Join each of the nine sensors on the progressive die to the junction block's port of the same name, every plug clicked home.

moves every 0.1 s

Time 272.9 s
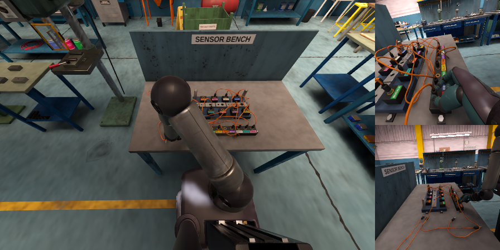C558 R520673355519570569597498475002t517534623i516559624m507545563r490543556l478542551e492556304 E500557

R501504499t499514495i502487495
hold
Rt498514495
hold
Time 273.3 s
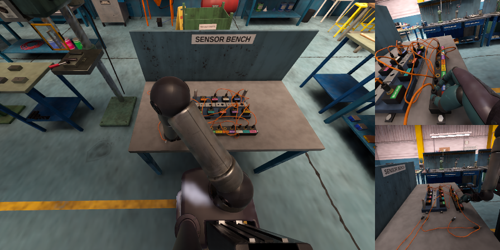C558 R520673355520570568597496475002t517535623i516559624m507545563r490543556l478542551e492556304 E500557

hold
R501505500499500498500t499521492i504480492
R500507500498500496500t499524490i504478490
R499509500498500494500i502477490
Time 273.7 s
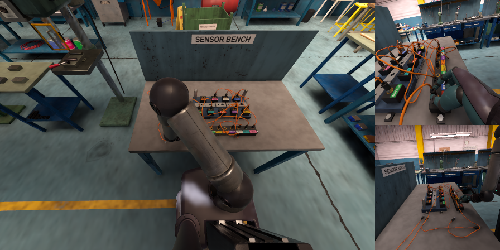C558 R519674355522570568597494475002t518535623i520558624m507545563r490543556l478542551e491557305 E500557

R500510500498500493500t498525490i499478490
R500510500498500493500
R500510500498500494500t498524490
R501508500498500496500t500524490
